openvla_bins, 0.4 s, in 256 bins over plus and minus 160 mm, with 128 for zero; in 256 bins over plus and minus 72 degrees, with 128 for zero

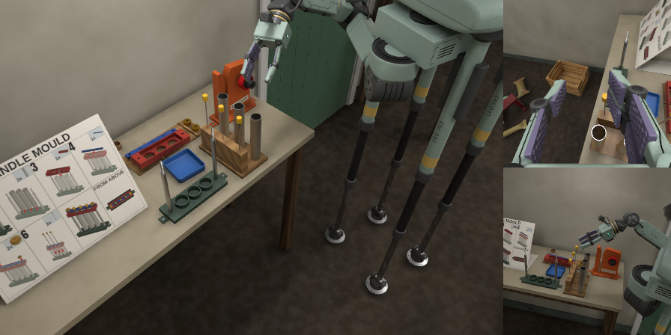R 17 -246 1152, -33 93 -15, -89 -25 38, 52. Base. Camera 1003, 1 -69 -73

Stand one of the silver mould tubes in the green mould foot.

136 131 157 139 132 129 111 128 128 128
